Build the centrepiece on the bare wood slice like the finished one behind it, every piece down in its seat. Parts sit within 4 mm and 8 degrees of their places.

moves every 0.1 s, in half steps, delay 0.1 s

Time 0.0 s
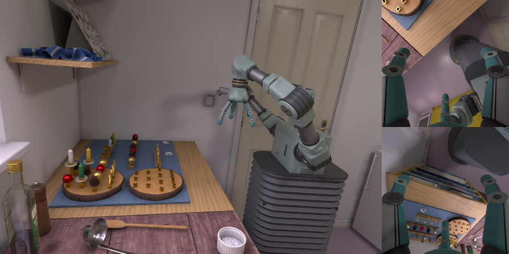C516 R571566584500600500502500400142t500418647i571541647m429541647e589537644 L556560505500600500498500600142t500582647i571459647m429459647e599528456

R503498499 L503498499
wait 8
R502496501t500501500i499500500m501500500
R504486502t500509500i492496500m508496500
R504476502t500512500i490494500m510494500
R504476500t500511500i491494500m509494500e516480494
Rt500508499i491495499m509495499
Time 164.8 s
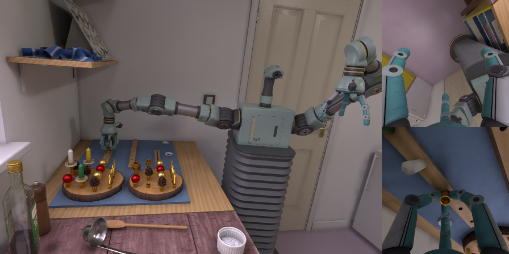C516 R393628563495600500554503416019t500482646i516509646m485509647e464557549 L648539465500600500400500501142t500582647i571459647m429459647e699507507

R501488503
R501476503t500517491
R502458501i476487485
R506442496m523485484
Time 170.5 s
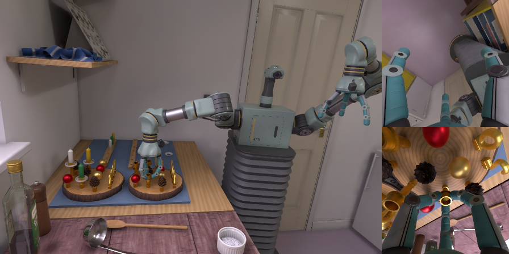C516 R467619473501600494554495416018t500484645i515509646m485509647e533540477 L648539465500600500400500501142t500582647i571459647m429459647e698506507

hold
hold
R501502503t500511495i481491489m520489488
R501508503t500504499i493497497m507496497
R501510503t500499500i501500500m499500500
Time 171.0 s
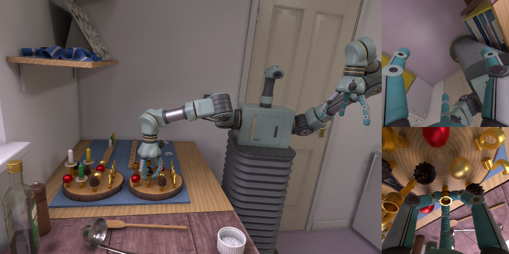C516 R466620473501600494554495416018t500484645i515509646m485509647e533540477 L648539465500600500400500501142t500582647i571459647m429459647e698506507

R501508503t500498500i502501500m498501500
Rt500497499i503502500m497502500
Rt500497500i503502500m497502500
R501488503t500498500i503502500
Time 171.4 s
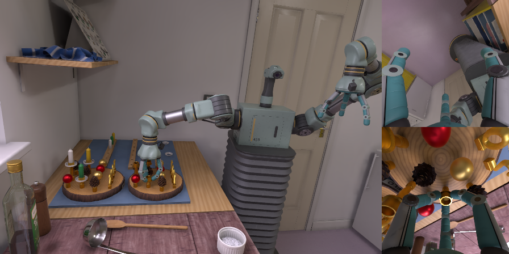C516 R466622473501600494554495416024t500481646i518511647m483511647e533541477 L648539465500600500400500501142t500582647i571459647m429459647e698506507

R501472503t500498501m497501500
R501446507t500498501
R503424519t500497501i501500500e506446520
R506414546t500498500
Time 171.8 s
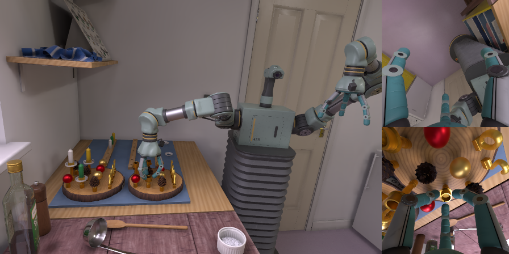C516 R466617473501600494554495416030t500478646i520512647m480512647e533539478 L648539465500600500400500501142t500582647i571459647m429459647e698506507

R509414578
R511428608
R515444625502500501500
R514462635
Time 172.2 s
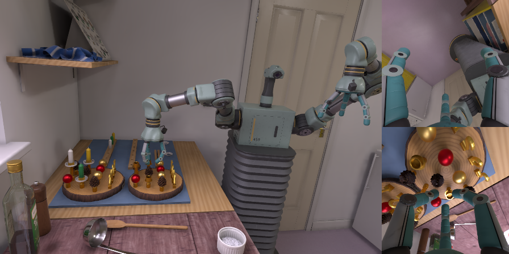C516 R468605485500600494554495416032t500477646i521512647m479512647e534528483 L648539465500600500400500501142t500582647i571459647m429459647e698506507

R514476640e487444540
R514488642503500499500e477448542
R515494643e469452545
R515500643504500500500e463460545
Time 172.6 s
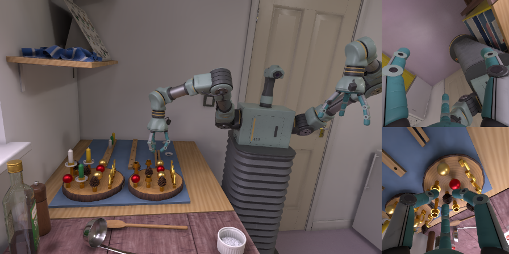C516 R470601506500600495554496416032t500476646i521512647m479512647e533518490 L648539465500600500400500501142t500582647i571459647m429459647e698506507

R515504643e457464547
R515510643504500500500e449468550
R515514643e443470555
R515518643e436472561
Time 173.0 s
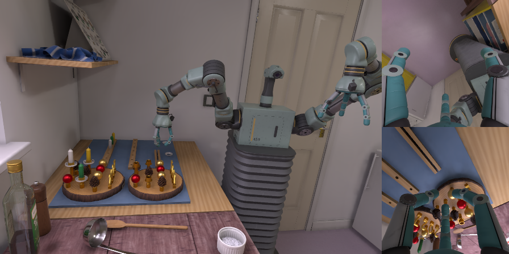C516 R473602529500600496554497416032t500476646i521512647m479512647e526511498 L648539465500600500400500501142t500582647i571459647m429459647e698506507

R514522640e428476569
R514526640504500500500e425480576
R514530640
R515536638
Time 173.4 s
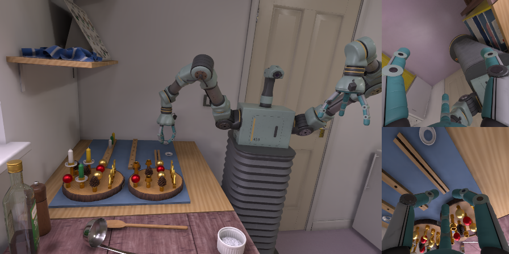C516 R475606551500600497554497416032t500476646i521512647m479512647e515506510 L648539465500600500400500501142t500582647i571459647m429459647e698507507

R514540635504500502500
R515550629
R515558618e408530584
R512566591503500499500e410554550
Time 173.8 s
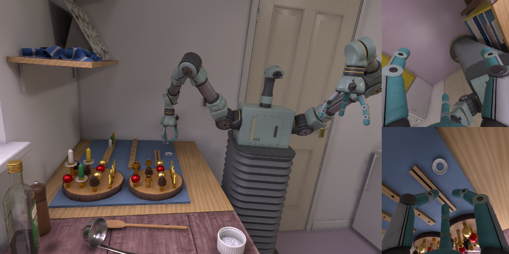C516 R477613572500600498554499416032t500476646i521512647m479512647e501504527 L648539465500600500400500501142t500582647i571459647m429459647e698507507

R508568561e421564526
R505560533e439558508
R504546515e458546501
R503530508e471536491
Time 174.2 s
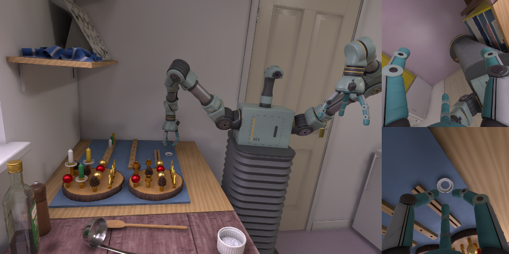C516 R478624581501600499554499416032t500476646i521512647m479512647e488513535 L648539465500600500400500501142t500582647i571459647m429459647e698507507

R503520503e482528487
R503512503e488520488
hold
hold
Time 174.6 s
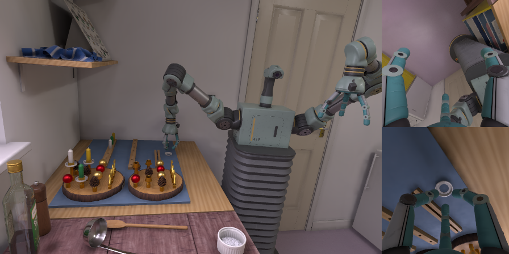C516 R479627582500600499554499416032t500476646i521512647m479512647e484518534 L648539465500600500400500501142t500582647i571459647m429459647e698507507

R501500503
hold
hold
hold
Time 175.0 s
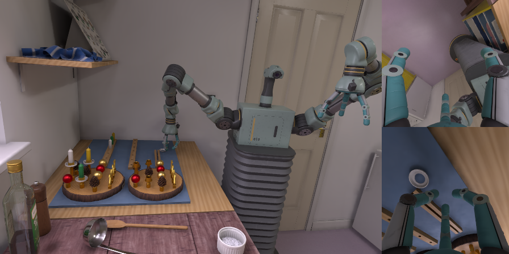C516 R479628582500600499554499416032t500476646i521512647m479512647e483519534 L648539465500600500400500501142t500582647i571459647m429459647e698507507

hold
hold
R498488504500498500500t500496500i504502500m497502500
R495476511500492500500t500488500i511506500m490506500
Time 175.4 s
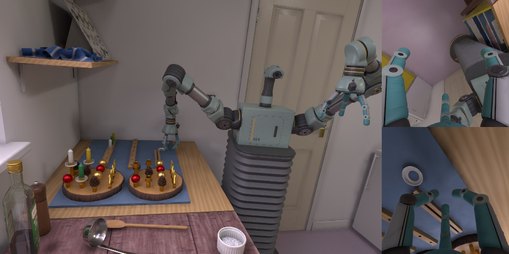C516 R478628582500600499554499416032t500476646i521512647m479512647e483519534 L648539465500600500400500501142t500582647i571459647m429459647e698507507

R486464522501482503500
R476460535499470502500i507504500
R466460546499462502500t500497500e498492519
R461466553500456500500e488504521
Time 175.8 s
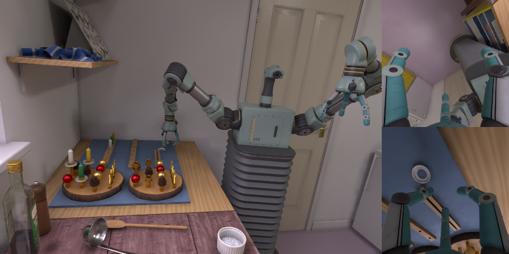C516 R476623585500600499562500422054t500465646i531518647m470518647e485516535 L648539465500600500400500501142t500582647i571459647m429459647e698507507

R462476555502454501500e481516518
R465488550502458501500e477522518
R474508539502468501500e475528517
R482524525500478500500e472536509
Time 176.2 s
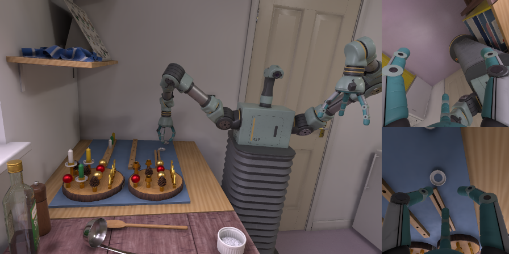C516 R470620593500600500579500439056t500464646i531518647m469518647e483518539 L648539465500600500400500501142t500582647i571459647m429459647e698507507

R492534514500488500500e471542500
R497536507e475540498
R500530504e482530496
R503522503
